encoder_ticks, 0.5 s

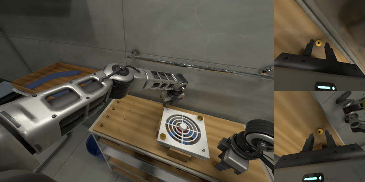R joints 96 53 -125 118 -102 62 1, 362 -226 860, 1 0 -100, -91 41 -1, 37. L joints 83 -6 -112 41 -94 64 -94, 599 6 863, 26 8 -96, 55 -83 8, 37. Torso joints 443. Base. Camera 120 30 1327, 73 27 -63, 35 -94 0
3143,2652,630,3389,892,2755,2057,37,2993,1984,776,2519,976,2781,982,37,443,0,0,2048

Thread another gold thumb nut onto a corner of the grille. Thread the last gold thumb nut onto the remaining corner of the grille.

3099,2633,622,3360,857,2723,2070,37,2951,1956,770,2451,970,2756,956,37,443,0,0,2048
